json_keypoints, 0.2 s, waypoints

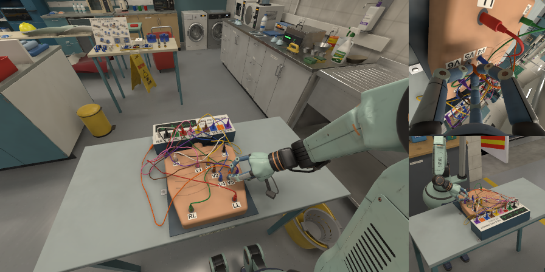R 315 30 94, 29 70 -65, 25 60 76, 10, tips 0 -18 146, 11 2 145, -10 1 145. Base. Head -13 46. Camera 56 192 587, 68 -16 -72, -22 -97 0
{"arm": {"points": [280.3, -53.5, 172.4, 311.5, 21.4, 82.7, 319.1, 39.4, 105.4], "thumb": [0.0, -17.6, 146.5], "index": [10.9, 2.0, 145.3], "middle": [-10.3, 1.1, 145.3]}, "base": [0.0, 0.0, 0.000], "head": [-0.225, 0.799]}

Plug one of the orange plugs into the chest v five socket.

{"arm": {"points": [279.7, -54.3, 165.4, 312.2, 23.5, 79.4, 317.3, 35.6, 94.5], "thumb": [0.0, -18.2, 146.2], "index": [-4.8, -1.3, 137.1], "middle": [4.8, 0.0, 138.2]}, "base": [0.1, -0.1, 0.000], "head": [-0.223, 0.799]}
